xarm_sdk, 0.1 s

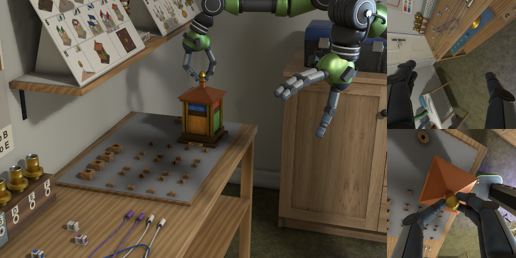R 640 -265 235, -15 -1 -99, -98 -11 15, 14, tips 0 -17 145, 12 16 146, -12 13 146. L 461 419 354, 64 29 -71, -65 -29 -71, 126, tips 0 75 145, 12 -74 147, -12 -74 147. Base. Camera 735 1594 790, -3 -93 -37, -100 4 0
right.set_servo_cartesian([640.2, -265.1, 234.8, 171.2, 0.3, -83.9])
right.set_gripper_position(97)
right.move_thumb(0.0, -16.9, 144.9)
right.move_index(11.5, 16.1, 146.3)
right.move_middle(-11.5, 13.2, 146.2)
left.set_servo_cartesian([461.2, 419.1, 354.1, -135.1, -0.1, -66.0])
left.set_gripper_position(850)
left.move_thumb(0.0, 75.2, 145.4)
left.move_index(11.5, -74.1, 146.5)
left.move_middle(-11.5, -74.1, 146.5)
base.move(0.0, 0.0, 0.0)

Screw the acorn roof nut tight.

right.set_servo_cartesian([639.9, -264.7, 233.9, 171.0, 0.1, -84.3])
right.set_gripper_position(0)
right.move_thumb(0.0, -12.6, 143.5)
right.move_index(11.5, 10.6, 144.3)
right.move_middle(-11.5, 9.2, 145.2)
left.set_servo_cartesian([461.0, 419.1, 354.2, -135.2, -0.1, -66.0])
base.move(-0.2, 0.0, 0.0)
